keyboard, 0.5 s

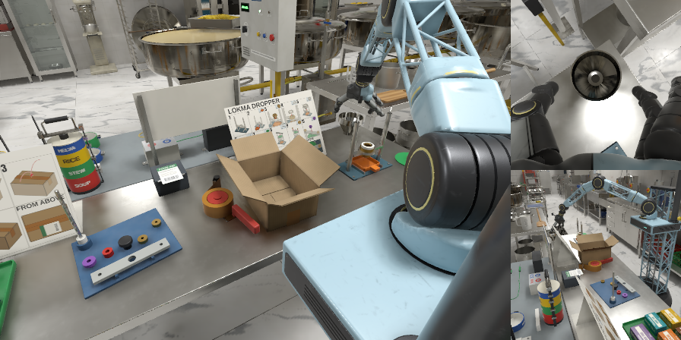R 462 528 1289, 8 88 47, 99 0 -17, 135, tips 0 -80 176, 30 124 157, 0 78 178, -30 125 157. Camera 1470, -1 56 83, 100 3 0

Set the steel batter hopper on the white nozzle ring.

> f3 w2 z13 thumb 0 -8 1 middle 0 9 1
